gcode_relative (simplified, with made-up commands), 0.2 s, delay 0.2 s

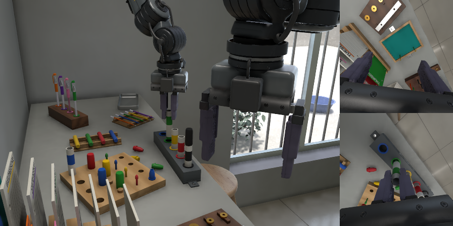R 63 -316 118, 0 0 -100, -25 97 0, 17. L 463 -13 239, 0 0 -100, 0 100 0, 94. Base. Camera 860 63 442, -85 -40 -34, -43 90 1

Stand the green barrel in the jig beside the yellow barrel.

T1 G91 G1 X0.9 Y-0.1 Z-7.6 A0.0 B0.0 C0.0 S9.8
